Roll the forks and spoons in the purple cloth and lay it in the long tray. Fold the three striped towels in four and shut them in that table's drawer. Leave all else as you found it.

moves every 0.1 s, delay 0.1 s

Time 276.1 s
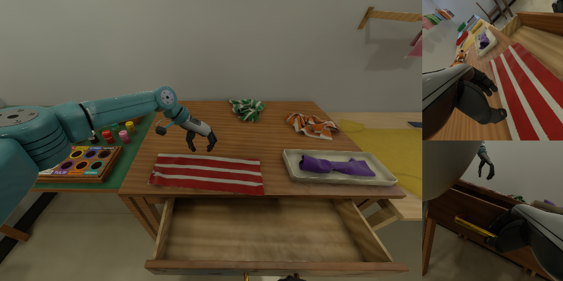C542 R548643255449579535494457590000t518546623i522559624m507547624e629573232 L492602349501600500400501493040t515481624i521426626m504425625e423543296 E500542

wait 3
B498500500
B496500500
B493500500
B492500500
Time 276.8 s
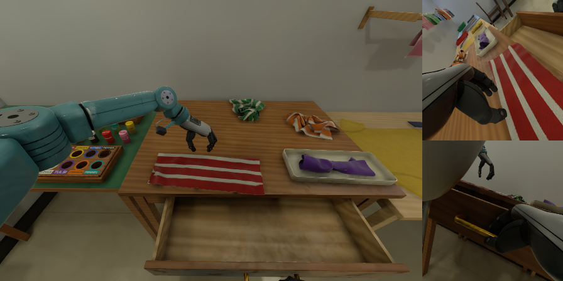C542 R548643254449579535494457590000t517546623i522559624m507547624e629573231 L492602349501600500400501494040t515481624i521426626m504425625e423543296 E500542

B491500500
B491500500
B491500500
B492500500
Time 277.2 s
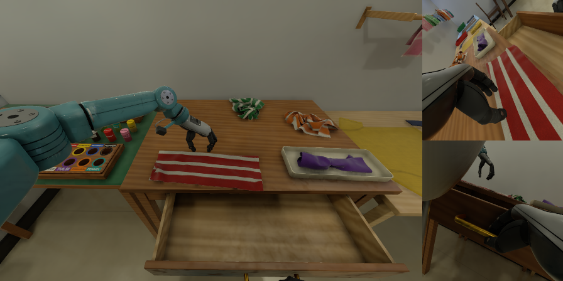C542 R548643254449579535494456590000t517546623i522559624m507547624e628573232 L492602349501600500400501494040t515481624i521426626m504425625e423543296 E500542

B494500500
B496500500
hold
hold
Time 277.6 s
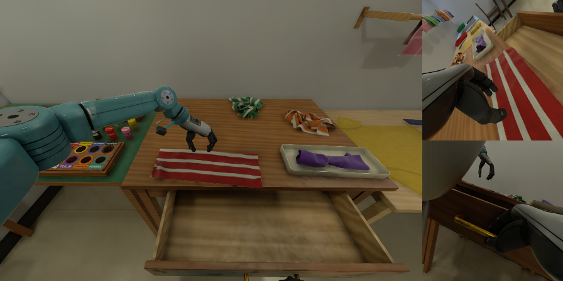C542 R548643254449579535494456590000t517546623i522559624m507547624e628573232 L492602349501600500400501494040t515481624i521426626m504425625e423543296 E500542

hold
R500500500500500500500t499512495i499492497m498496498
Rt500501500i500499500m500499500
R500499499t500499500i500501500m501501500
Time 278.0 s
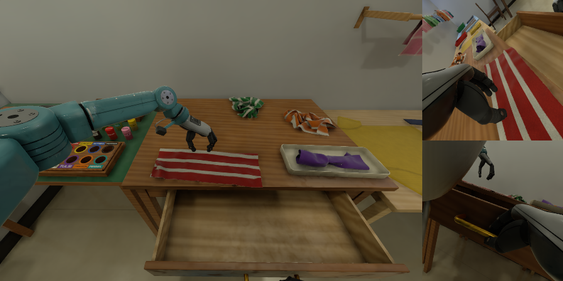C542 R548644254449579535494456590000t517546623i522558624m507546624e628573232 L492602349501600500400501494040t515481624i521426626m504425625e423543296 E500542

Rt500498500i500502500m501502500
Rt499498500i500502500m501503500
Rt499497500i500503500m501503500
Rt498489501i500510501m501511501
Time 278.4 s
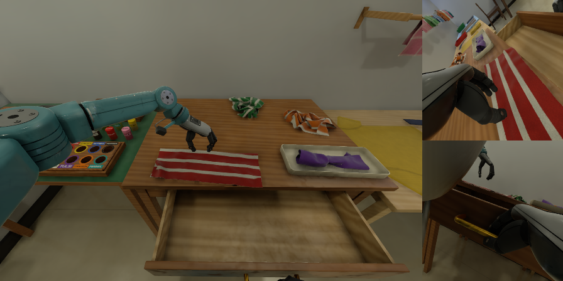C542 R548644254449579535494456590000t518543623i522561625m507548624e629573232 L492602349501600500400501493040t515481624i521426626m504425625e423543296 E500542

Rt497488501i499510501m500511501
Rt497490501i499505501m498510501
Ri499499500m498508501
Rt499497501i499496500m497507501
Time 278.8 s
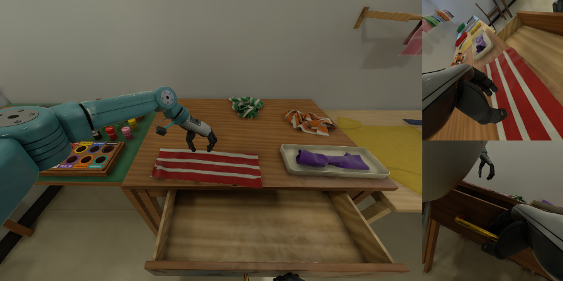C542 R548643254449579535494457590018t516532624i522571626m507559625e629573232 L492602349501600500400501494040t515481624i521426626m504425625e423543296 E500542

Ri499495500m498507501
R501499501t500499500i500495500m498506501
Ri500497500m498504501
Rm498504500
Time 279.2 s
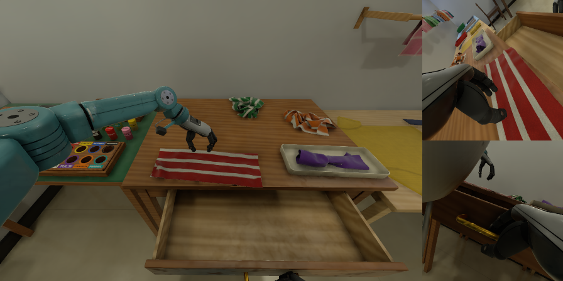C542 R548643254449579535494456590021t515530625i521566626m504564625e629573232 L492602349501600500400501494040t515481624i521426626m504425625e423543296 E500542

Ri500497499
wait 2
Ri500496499
R503496499
R507489496i500495499m500504501
R511484492
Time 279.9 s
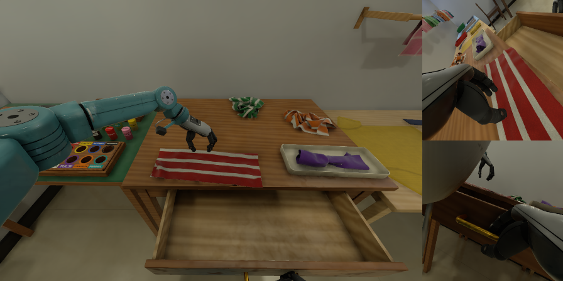C542 R549642253450579535494456590022t515529624i521567626m503565625e629573231 L492602349501600500400501494040t515481624i521426626m504425625e423543296 E500542

R513483489i500494498m501501501
R510486492m501497500
R505492497i500501500
R501498499i500503501
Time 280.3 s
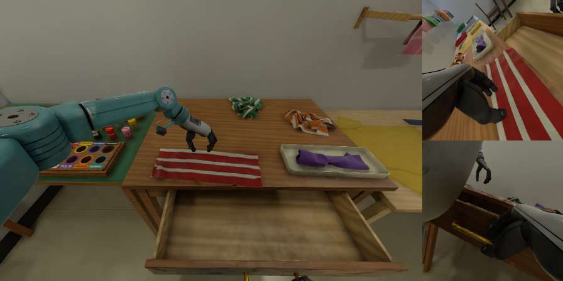C542 R553636250450579535494457590019t515530624i521561624m504566626e633565228 L492602349501600500400501494040t515481624i521426626m504425625e423543296 E500542

hold
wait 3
R500500499
hold
hold
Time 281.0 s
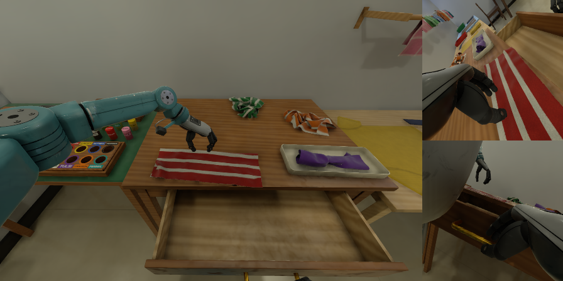C542 R553636250449579535494456590020t515530624i521564625m504565626e633564227 L492602349501600500400501494040t515481624i521426626m504425625e423543296 E500542

hold
R507490500501501499500t500495500i500506500m500505500
R515480501501503498500t500490500i500511500m500510500
R523471502502505497500
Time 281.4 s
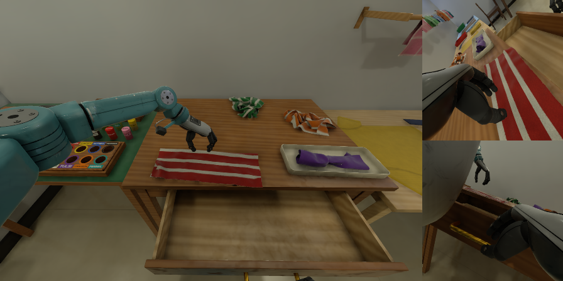C542 R555633250450579536495456590025t515527624i521567625m504568626e633563227 L492602349501600500400501494040t515481624i521426626m504425625e423543296 E500542

R529468505502506497500m500505500
R532474508501506496500
R532483512501505495500
R533491521499504495500 L501500500
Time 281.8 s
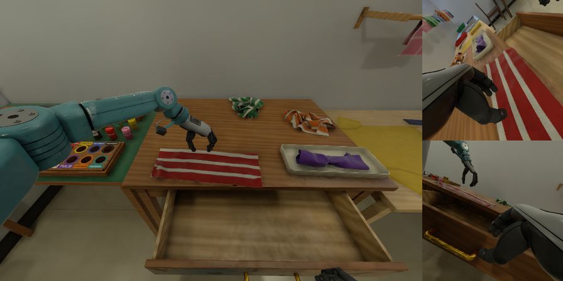C542 R568622252458581541500455589040t515520624i521575625m504574626e637545220 L492602349501600500400501494040t515481624i521426626m504425625e423543296 E500542

R535495532497504495500
R533496540496503494500
R529497545495503493500
R520496546494502493500
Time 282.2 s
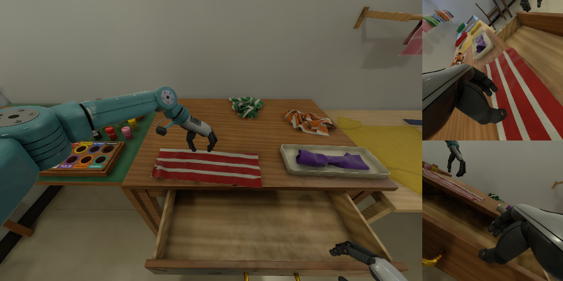C542 R582620266467586539500459591040t515520624i521575625m504575626e636531214 L492602349501600500400501493040t515481624i521426626m504425625e423543296 E500542

R511495544493501493500
R503494539492500493500
R498494534491498493500e501500515 L500500501
R495494532490498494500e502500520
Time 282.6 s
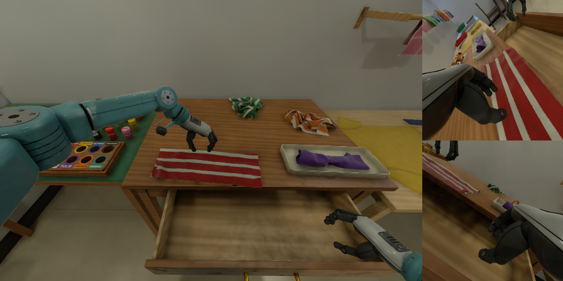C542 R587618284476593529497469595040t515520624i521575625m504575626e636528214 L492602349501600500400501493040t515481624i521426626m504425625e423543296 E500542

R493494530490498494500 L500500502
R492492529491497494500
R492492528491497495500 L500499501
R491492528491497495500 L500500502
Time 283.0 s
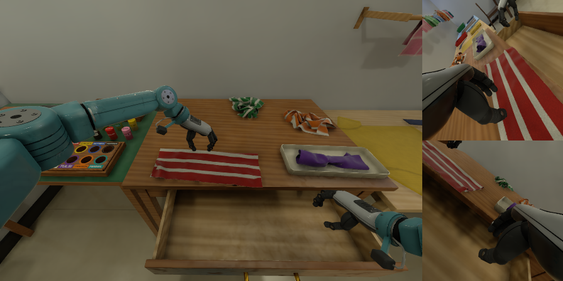C542 R584615296483597514491484598040t515520624i521575625m504575626e636530222 L492602349501600500400501494040t515481624i521426626m504425625e424544296 E500542

R489492527491497494500
R485490524491494494500 L501500502
R479489521493488494500 L501500502
R472488519495485494500 L501500502
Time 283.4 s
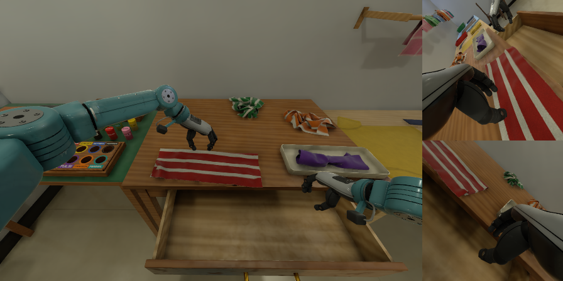C542 R579612306490600500483498599040t515520624i521575625m504575626e637544229 L492601350501600500400501493040t515481624i521426626m504425625e425544296 E500542

R465488518495484494500 L500501502
R460488516495484494500 L500501503
R458488515495484494500 L500501503
R458490514495484494500 L501501503
